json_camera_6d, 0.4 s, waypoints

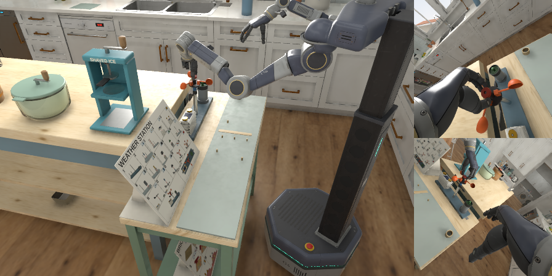R 246 -516 1631, -15 81 57, -97 0 -25, 96, tips 15 -12 123, 21 106 124, 4 106 125, -13 107 122, -28 104 102. L -66 -302 1487, 2 79 61, -3 61 -79, 24, tips 16 -27 124, 24 -67 126, 6 -64 126, -10 -41 57, -22 -42 51. Base. Camera 1705, -2 -80 -61
{"right": {"position": [0.246, -0.516, 1.631], "rotation": [0.197, 0.591, -0.782, -0.969, -0.001, -0.245], "gripper": 0.096, "thumb": [0.015, -0.012, 0.123], "index": [0.021, 0.106, 0.124], "middle": [0.004, 0.106, 0.125], "ring": [-0.013, 0.107, 0.122], "little": [-0.028, 0.104, 0.102]}, "left": {"position": [-0.066, -0.302, 1.487], "rotation": [0.999, 0.002, -0.041, -0.033, 0.611, -0.791], "gripper": 0.024, "thumb": [0.016, -0.027, 0.124], "index": [0.024, -0.067, 0.126], "middle": [0.006, -0.064, 0.126], "ring": [-0.010, -0.041, 0.057], "little": [-0.022, -0.042, 0.051]}, "base": [0.000, 0.000, 0.000]}

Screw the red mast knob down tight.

{"right": {"position": [0.247, -0.516, 1.631], "rotation": [0.197, 0.591, -0.782, -0.969, -0.001, -0.245], "gripper": 0.096, "thumb": [0.015, -0.012, 0.123], "index": [0.021, 0.106, 0.124], "middle": [0.004, 0.106, 0.125], "ring": [-0.013, 0.107, 0.122], "little": [-0.028, 0.104, 0.102]}, "left": {"position": [-0.064, -0.301, 1.486], "rotation": [0.746, -0.419, 0.517, 0.665, 0.438, -0.605], "gripper": 0.033, "thumb": [0.015, -0.023, 0.124], "index": [0.024, -0.071, 0.125], "middle": [0.006, -0.071, 0.126], "ring": [-0.010, -0.042, 0.063], "little": [-0.021, -0.040, 0.056]}, "base": [0.000, 0.000, 0.000]}
